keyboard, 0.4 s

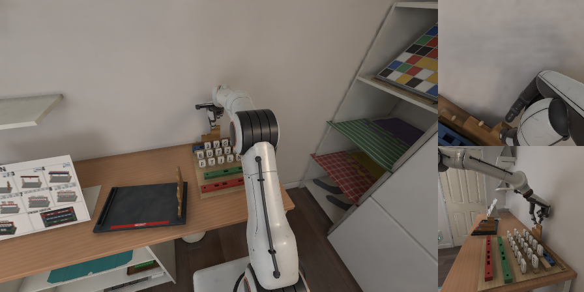R -40 589 856, -1 100 5, -24 -5 97, 3, tips 21 49 177, 22 84 178, 9 62 106, -14 57 94, -30 55 85. Base. Camera 753, 0 66 75, 100 0 0

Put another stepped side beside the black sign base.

> d1 f19 q1 x3 thumb 1 5 -2 index 1 -4 -2 middle 0 0 -2
